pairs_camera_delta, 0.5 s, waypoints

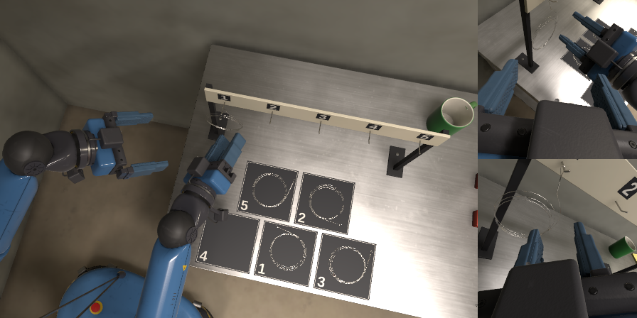R -18 -37 908, 44 -77 45, 69 -4 -73, 41. L -169 -34 832, 78 -11 62, 33 91 -25, 94. Base. Camera 1913, -1 -26 -96

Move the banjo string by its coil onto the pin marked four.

R: position x=+7 y=-43 z=+12 rotation rx=+0.0 ry=+0.3 rz=+0.9 | L: position x=+0 y=+0 z=+0 | base forward=+0 left=+0 turn_left=+0.0
